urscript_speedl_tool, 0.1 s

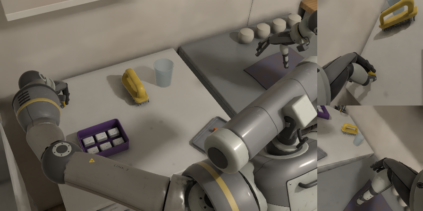R 373 719 878, 0 100 0, -77 0 64, 81, tips 13 -10 103, 18 89 104, 3 90 105, -11 90 102, -24 88 86. L -313 848 800, 0 100 0, -25 0 -97, 6, tips 13 -29 104, 20 -46 106, 5 -49 106, -8 -35 50, -18 -34 45. Camera 897, 1 73 68, 100 -1 0

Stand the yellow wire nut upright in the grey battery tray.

speedl(in_tool([0.000, 0.000, 0.000, 0.00, 0.00, 0.00]), a=5) # right
rq_move(0) # right
set_thumb([0.000, 0.000, 0.000]) # right
set_index([0.000, 0.000, 0.000]) # right
set_middle([0.000, 0.000, 0.000]) # right
set_ring([0.000, 0.000, 0.000]) # right
set_little([0.000, 0.000, 0.000]) # right
speedl(in_tool([0.004, 0.003, -0.010, 0.00, 0.00, 0.00]), a=5) # left
rq_move(255) # left
set_thumb([0.000, 0.000, 0.000]) # left
set_index([0.000, 0.000, 0.000]) # left
set_middle([0.000, 0.000, 0.000]) # left
set_ring([0.000, 0.000, 0.000]) # left
set_little([0.000, 0.000, 0.000]) # left
